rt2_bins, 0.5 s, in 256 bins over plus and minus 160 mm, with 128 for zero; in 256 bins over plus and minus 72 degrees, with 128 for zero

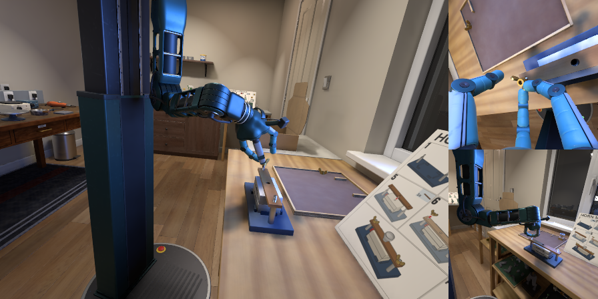R 391 14 112, 31 40 -86, -56 -66 -50, 26, tips 0 -46 153, 8 4 150, -8 5 150. Base. Camera 463 -604 309, -28 92 -29, 94 32 9

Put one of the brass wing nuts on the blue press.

0 128 128 123 128 128 128 236 128 128 128 128 128 128 128 128 128 128 128 128
